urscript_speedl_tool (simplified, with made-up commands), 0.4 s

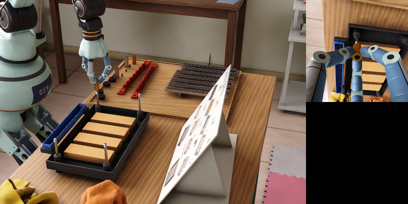R -195 647 1327, 1 100 0, 78 0 -63, 11, tips 0 -13 146, 12 7 146, -12 7 146. Base. Camera 1585, 0 48 87, 100 1 0

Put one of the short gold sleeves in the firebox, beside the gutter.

speedl(in_tool([-0.001, 0.000, 0.030, 0.00, 0.00, 0.00]), a=5)
rq_move(255)
set_thumb([0.000, 0.000, 0.000])
set_index([0.000, 0.000, 0.000])
set_middle([0.000, 0.000, 0.000])
set_base([0.000, 0.000, 0.000])
